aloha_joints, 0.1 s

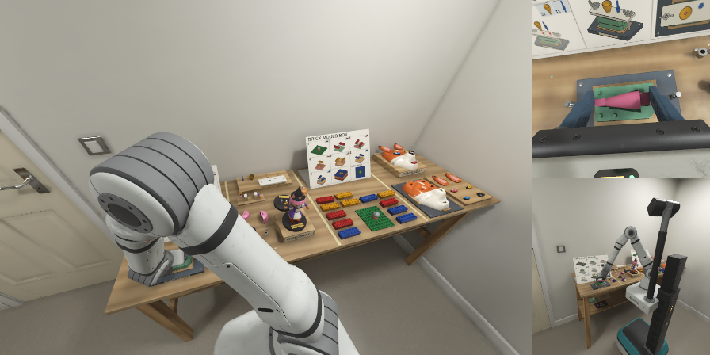R joints -52 28 129 89 -28 145, 438 318 73, 59 -1 -80, -11 -99 -7, 77. Torso joints 492. Base. Camera 3 119 715, 72 -29 -63, -37 -93 0
[-0.916, 0.489, 2.246, 1.553, -0.496, 2.535, 0.70, 0.492, 0.000, 0.000, 0.000]

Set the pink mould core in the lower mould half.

[-0.917, 0.503, 2.247, 1.522, -0.497, 2.569, 0.65, 0.492, 0.000, 0.000, 0.000]
